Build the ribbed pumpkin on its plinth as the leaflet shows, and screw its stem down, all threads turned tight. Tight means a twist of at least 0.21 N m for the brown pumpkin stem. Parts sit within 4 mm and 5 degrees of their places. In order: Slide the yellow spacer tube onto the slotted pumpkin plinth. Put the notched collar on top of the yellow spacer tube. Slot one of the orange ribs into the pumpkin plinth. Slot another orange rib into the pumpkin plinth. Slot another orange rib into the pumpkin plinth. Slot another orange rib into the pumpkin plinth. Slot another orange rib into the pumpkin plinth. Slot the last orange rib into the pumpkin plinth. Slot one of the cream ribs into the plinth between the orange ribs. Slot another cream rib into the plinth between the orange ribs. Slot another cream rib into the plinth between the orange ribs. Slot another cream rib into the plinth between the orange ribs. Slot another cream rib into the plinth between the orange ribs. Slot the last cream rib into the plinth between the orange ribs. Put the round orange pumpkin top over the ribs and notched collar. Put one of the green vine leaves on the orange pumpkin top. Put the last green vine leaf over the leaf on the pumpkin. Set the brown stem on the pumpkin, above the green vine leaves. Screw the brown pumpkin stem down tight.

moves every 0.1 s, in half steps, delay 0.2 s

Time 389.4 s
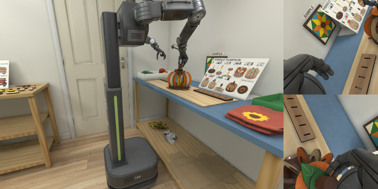C517 R585520539476592470558538572036t512515604i520564605m505563605r492534555l482533550e582436467 L553507621500600500403500522058t513496605i520426605m505425605r491466555l482467550e460441628

R492500499501366502500e502536499
R492498496501366502500
R491498495501366502500e497530512
R492500493503366500500e496528521
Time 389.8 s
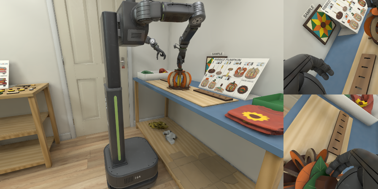C517 R585520539505592462487538591036t512515604i520564605m505563605r492534555l482533550e583441466 L553507621500600500403500522058t513496605i520426605m505425605r491466555l482467550e460440628

R492500493502366499500
R493500491500366500500
R494498489500364500500
R497498490500364500500e492494532
